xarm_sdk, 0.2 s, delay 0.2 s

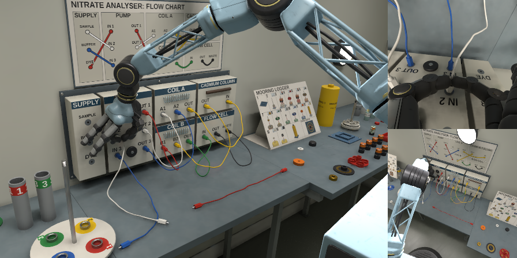R 939 168 189, 31 0 -95, 3 100 1, 0, tips 0 -15 158, 30 116 164, 0 8 159, -30 118 163. Base. Camera 13 701 652, 67 -65 -37, -69 -73 3
arm.set_servo_cartesian([939.0, 168.2, 189.2, 179.6, 18.1, 178.0])
arm.set_gripper_position(0)
arm.move_thumb(0.0, -14.6, 157.6)
arm.move_index(30.3, 116.2, 163.8)
arm.move_middle(0.0, 8.3, 159.4)
arm.move_ring(-30.3, 118.4, 162.6)
base.move(0.0, 0.0, 0.0)

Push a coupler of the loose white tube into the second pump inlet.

arm.set_servo_cartesian([954.7, 167.3, 191.3, 179.6, 18.1, 177.9])
arm.move_thumb(0.0, -8.6, 154.6)
arm.move_index(30.3, 115.8, 164.3)
arm.move_middle(0.0, -0.2, 155.3)
arm.move_ring(-30.3, 119.2, 161.7)
